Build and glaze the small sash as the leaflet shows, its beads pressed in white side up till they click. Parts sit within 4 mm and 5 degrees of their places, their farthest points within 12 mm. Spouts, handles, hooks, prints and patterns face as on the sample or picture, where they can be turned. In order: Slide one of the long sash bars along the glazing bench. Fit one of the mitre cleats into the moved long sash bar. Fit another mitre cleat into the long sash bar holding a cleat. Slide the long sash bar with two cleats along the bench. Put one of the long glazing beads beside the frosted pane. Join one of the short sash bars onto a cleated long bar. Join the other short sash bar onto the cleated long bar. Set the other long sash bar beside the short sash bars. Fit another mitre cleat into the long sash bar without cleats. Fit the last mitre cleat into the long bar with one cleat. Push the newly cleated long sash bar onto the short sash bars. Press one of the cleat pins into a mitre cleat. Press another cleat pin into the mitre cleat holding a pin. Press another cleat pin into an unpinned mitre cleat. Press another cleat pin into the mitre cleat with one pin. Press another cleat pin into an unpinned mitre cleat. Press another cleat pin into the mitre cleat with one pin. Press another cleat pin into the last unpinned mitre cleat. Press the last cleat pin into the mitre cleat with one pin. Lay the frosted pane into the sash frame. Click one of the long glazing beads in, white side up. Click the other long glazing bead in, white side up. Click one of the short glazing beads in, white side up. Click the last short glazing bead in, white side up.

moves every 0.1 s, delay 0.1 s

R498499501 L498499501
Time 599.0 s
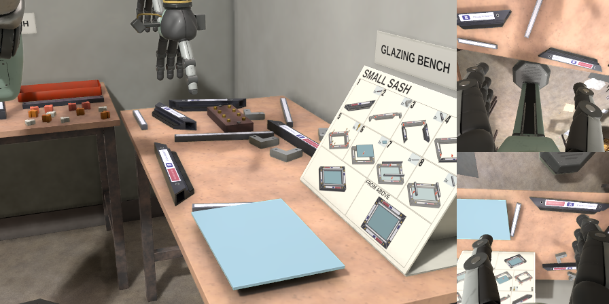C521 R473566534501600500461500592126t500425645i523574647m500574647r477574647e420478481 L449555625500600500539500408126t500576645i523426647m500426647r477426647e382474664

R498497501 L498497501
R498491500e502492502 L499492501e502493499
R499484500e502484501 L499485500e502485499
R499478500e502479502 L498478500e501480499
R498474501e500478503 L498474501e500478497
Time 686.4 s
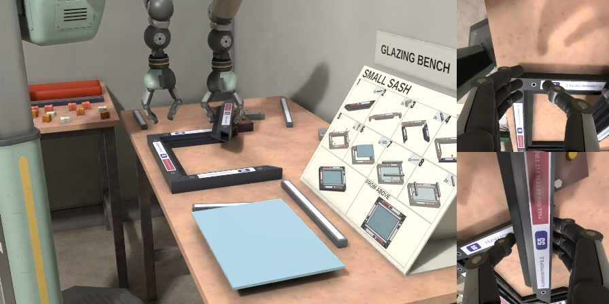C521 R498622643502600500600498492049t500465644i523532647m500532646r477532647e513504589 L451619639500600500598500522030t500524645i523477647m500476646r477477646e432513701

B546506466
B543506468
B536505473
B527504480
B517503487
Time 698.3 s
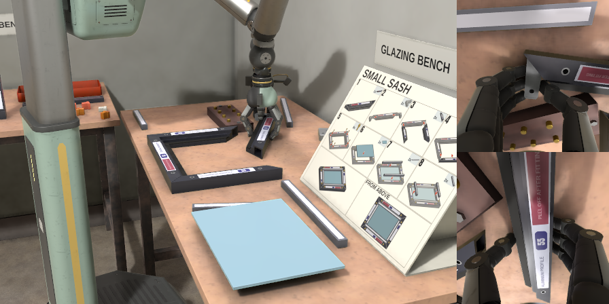C521 R525634644501600499598499478049t500465644i523532647m500532646r477532646e531512590 L525634685500600501485501401016t500516644i523483647m500483646r477484646e469516707

Lt500482492i500513495m500512496r500511496
R499499503t500520495i500489498m500488497r500488497 Lt500486495i500510497m500509497r500509497
Rt500507499i500496499m500496499r500496499 L498499499t500495498i500503499m500503499r500503499
R499498503t500499500i500501500m500501500r500501500 L498499501t500501500i500499500m500499500r500499500
hold
R500497501i500501500m500501500r500501500 L499499501t500501500
Rt500500499i500501500m500501500r500501500 L499498501t500501500i500500499m500500499r500500499
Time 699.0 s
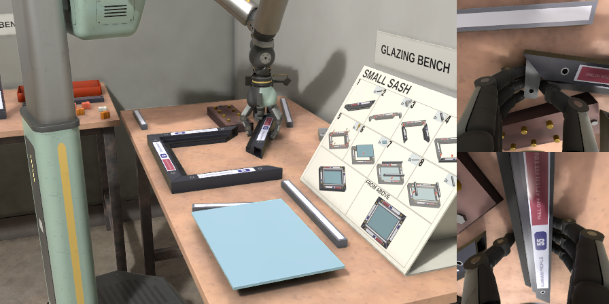C521 R525634645501600499598499478053t500463645i523533647m500533646r477533646e531512591 L525634685500600500485500401019t500518645i523481647m500480647r477482647e469516708

R499497500t500498500i500503500m500503500r500503500 L498496500t500503500i500498500m500497500r500497500
R499489500t500496500i500504500m500504500r500504500 L498489500t500503500i500497500m500497500r500497500
R499478500500502499500 L499481500m500498500r500498500
R503472500500510499500t500499500i500503500m500503500r500503500 L498473501t500502500
R506472500500519500500t500502500i500498500m500498500r500498500 L498469500t500502500r500499500
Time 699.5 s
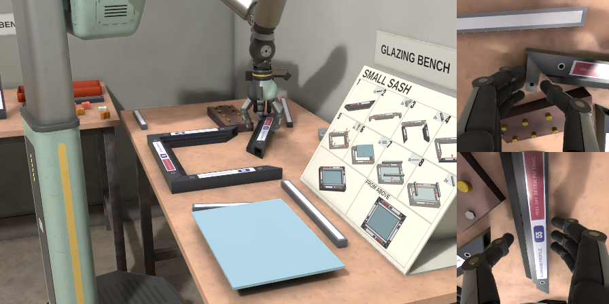C521 R525628645502600500597498475059t500460644i523537647m500537646r477537646e532509589 L525629685500600500484500401025t500521645i523479647m500478646r477480646e468513709

R510478500500529501500t500506500i500494500m500494500r500494500 L499474500t500506500i500496500m500497500r500495500
R514486501500536500500t500509500i500490500m500491500r500490500 L498483501t500509500i500493499m500493500r500492500
R516494501500539500500t500511500i500495500m500494500r500494500 L499491500t500511500i500490499m500490500r500489500
R515497501500539500500t500505500i500495500m500495500r500495500 Lt500512500i500489500m500489500r500488500
R515498501500539500500t500504500i500496500m500495500r500496500 Lt500512500i500488500m500488500r500488500
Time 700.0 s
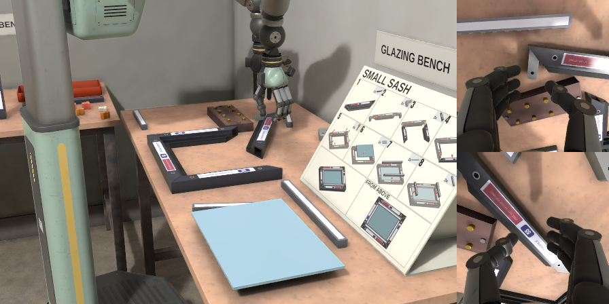C521 R533619645501600499565499424044t500469645i523530647m500530646r477530647e532507584 L525619685500600500484500401042t500530645i523471646m500471646r477471646e467505712

R515499501500539500500i500498500m500499500r500499500 Lt500512500i500489500m500489500r500489500
R515499501500539500500t500509498i500495499m500496499r500496499e500507501
R514499501500539499500t500502500i500498500m500499500r500498500
R515499502500539499500t500504500i500497500m500498500r500497500
R515499501500539500500t500499501i500501500m500500501r500500501
